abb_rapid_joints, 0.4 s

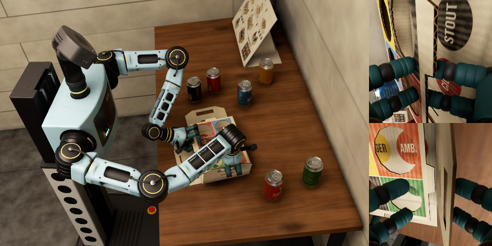R joints 75 15 -69 63 -98 90 -61, 559 -40 114, -7 25 -97, 25 -93 -26, 38, tips 19 -27 112, 19 27 112, -19 28 112, -19 -27 112. L joints 89 19 -133 126 -160 102 -38, 429 125 45, 82 23 -52, -50 -15 -86, 2, tips 19 -2 105, 19 -20 108, -19 -19 108, -19 -2 105. Torso joints 632. Base. Camera 616 -998 1353, -15 68 -72, 99 11 -9
T_ROB_R: MoveAbsJ [74.8,15.4,-69.2,62.8,-97.6,90.4,-60.8], vmax, fine, tool0;
T_ROB_R: g_MoveTo 38.3;
T_ROB_R: Set_thumb [18.6,-27.2,111.7];
T_ROB_R: Set_index [18.6,27.3,111.6];
T_ROB_R: Set_middle [-18.6,28.0,112.3];
T_ROB_R: Set_ring [-18.6,-27.5,111.8];
T_ROB_L: MoveAbsJ [89.3,18.6,-133.2,126.5,-159.7,102.1,-38.4], vmax, fine, tool0;
T_ROB_L: g_MoveTo 2.2;
T_ROB_L: Set_thumb [18.6,-1.9,104.8];
T_ROB_L: Set_index [18.6,-20.3,107.8];
T_ROB_L: Set_middle [-18.6,-19.3,108.4];
T_ROB_L: Set_ring [-18.6,-2.2,104.5];
Set_torso [631.6];
Set_base [0.0,0.0,0.0];

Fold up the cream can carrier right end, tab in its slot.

T_ROB_R: MoveAbsJ [75.8,11.0,-69.7,62.1,-97.8,90.4,-57.1], vmax, fine, tool0;
T_ROB_R: g_MoveTo 38.0;
T_ROB_R: Set_thumb [18.6,-27.3,111.7];
T_ROB_R: Set_index [18.6,27.0,111.7];
T_ROB_R: Set_middle [-18.6,27.0,111.2];
T_ROB_R: Set_ring [-18.6,-27.6,112.1];
T_ROB_L: MoveAbsJ [89.6,19.1,-132.9,126.6,-159.0,101.1,-39.0], vmax, fine, tool0;
T_ROB_L: g_MoveTo 0.0;
T_ROB_L: Set_thumb [18.6,-9.9,92.8];
T_ROB_L: Set_index [18.6,-11.3,106.9];
T_ROB_L: Set_middle [-18.6,-7.2,102.3];
T_ROB_L: Set_ring [-18.6,-15.2,83.5];
Set_base [-0.1,0.2,0.0];
